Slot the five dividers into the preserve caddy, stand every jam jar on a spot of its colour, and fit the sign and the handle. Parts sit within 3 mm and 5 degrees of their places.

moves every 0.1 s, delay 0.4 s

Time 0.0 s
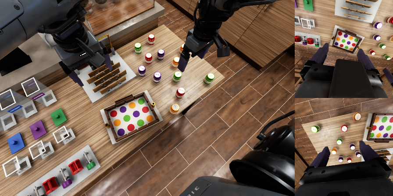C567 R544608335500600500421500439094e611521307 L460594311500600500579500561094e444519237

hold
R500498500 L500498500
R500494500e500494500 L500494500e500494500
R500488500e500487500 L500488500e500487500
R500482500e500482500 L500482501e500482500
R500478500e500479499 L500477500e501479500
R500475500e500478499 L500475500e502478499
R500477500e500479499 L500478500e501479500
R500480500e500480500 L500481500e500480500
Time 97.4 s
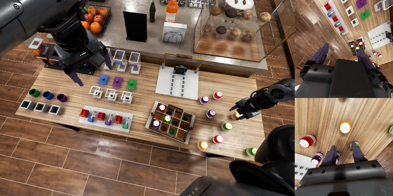C566 R625691309500600500539500408049e647560273 L456597314500600500580500561094e440523240

hold
R500500500
hold
hold
R500504501
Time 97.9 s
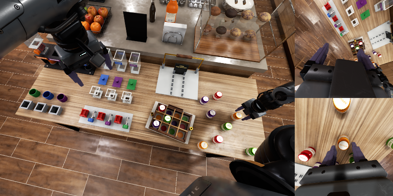C566 R640693307500600500538500408049e649558271 L459592312500600500580500560094e442518238

R500508502
R500509501
R500509500
R500509500
R500507501
R500504500
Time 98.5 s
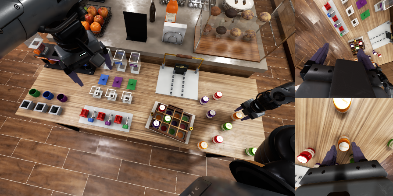C566 R640695307500600500538500408049e649559273 L459592312500600500580500560094e442518238

hold
hold
R500499500500500500460
R500500500500500500460
R500500500500500500460
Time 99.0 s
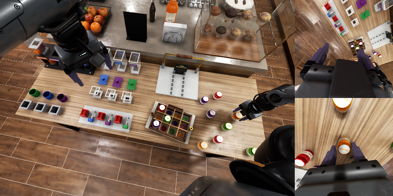C566 R640699307500600500538500408049e648561276 L459592311500600500580500560094e442518238

hold
R500500500500500500490
R501500500500500500490
R500500500500500500490
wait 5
R500488499
R500476500
R497469501
R489466500e504485478
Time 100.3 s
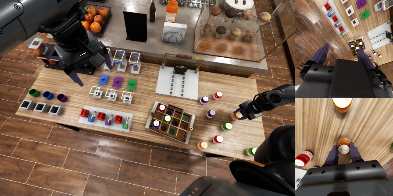C566 R640699307500600500538500408038e648561276 L459592312500600500580500560094e442518238

R475472500e503490483
R461481501
R451489502
R447494501
R445496500
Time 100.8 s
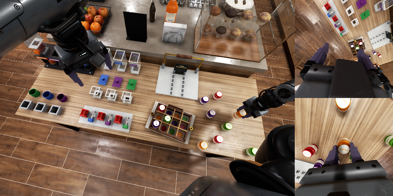C566 R639688307500600500538500408038e650554267 L459592312500600500580500560094e442518238

R446497500e493515526
R446497501e491518529
R446497501
R446497501
R446497501
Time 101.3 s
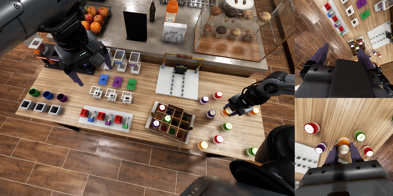C566 R609684311500600500539500408038e646560277 L456597314500600500580500561094e440523240

R446497500
R446497500
R446498501
R447500501
R456506500e458515533
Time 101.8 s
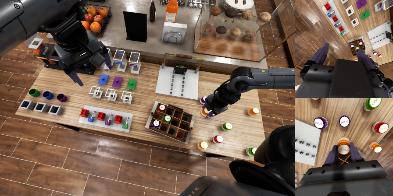C566 R578683312500600500539500408038e637570297 L456597314500600500580500561094e440523240

R467512500
R482515501
R495515500
R501509500
hold
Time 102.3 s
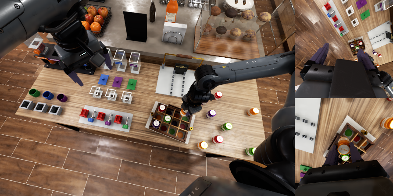C566 R550683312500600500539500408038e615581319 L456597314500600500580500561094e440523240

R500499500500499500500
R500499500
hold
hold
hold
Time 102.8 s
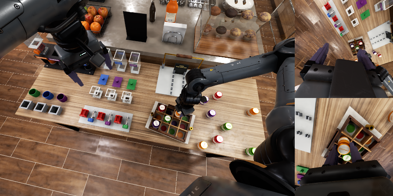C566 R545689312500600500539500408038e609585322 L456597314500600500580500561094e440523240

R500503500
R500507501
R500515500
R500522500
R500521500
R500516500
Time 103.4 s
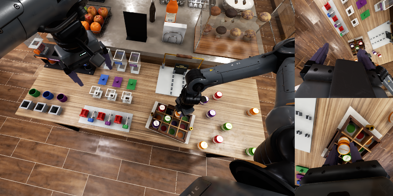C566 R545690312500600500540500408038e609585322 L456597314500600500580500561094e440523240

R501509500
hold
hold
R500500500
hold
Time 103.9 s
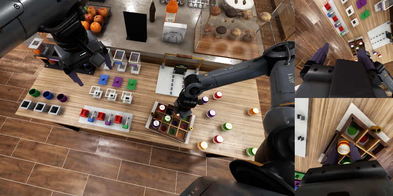C566 R545700312500600500540500408038e606589323 L456597314500600500580500561094e440523240

hold
hold
R500500500500500500511
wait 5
R500490500
R501480501
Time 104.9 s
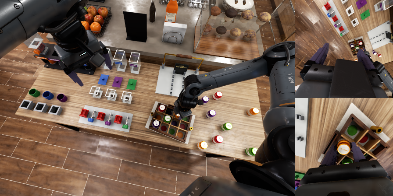C566 R545700312500600500540500408048e606589323 L456597314500600500580500561094e440523240

R506477504
R513478507
R523483512
R532490517
R540496522
R545500525
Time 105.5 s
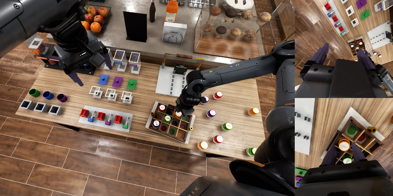C566 R547692313500600500540500408048e610586322 L456597314500600500580500561094e440523240

R547502526
R547503526500501500500
R546505525
R543507524
R534512519
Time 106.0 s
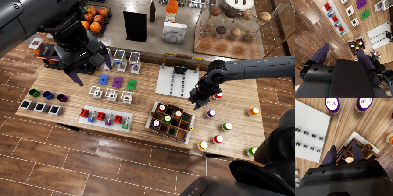C566 R567688324500600500540500408048e625578311 L456597314500600500580500561094e440523240

R523515513
R511516506
R504515502
R500509500
hold
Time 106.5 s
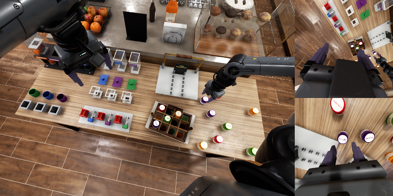C566 R590693337500600500539500408048e633573303 L456597314500600500580500561094e440523240

hold
hold
hold
R500506500
R500513500
R499515500
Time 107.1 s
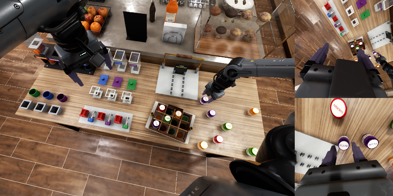C566 R592698338500600500539500408048e632575304 L456597314500600500580500561094e440523240

R500512500
R500506500
hold
hold
R500500500
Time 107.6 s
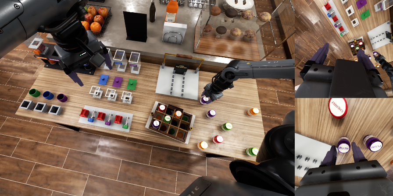C566 R592702338500600500539500408048e630577306 L456597314500600500580500561094e440523240

R500500500500500500460
R500500500500500500460
R500500500500500500460
hold
R500500500500500500461
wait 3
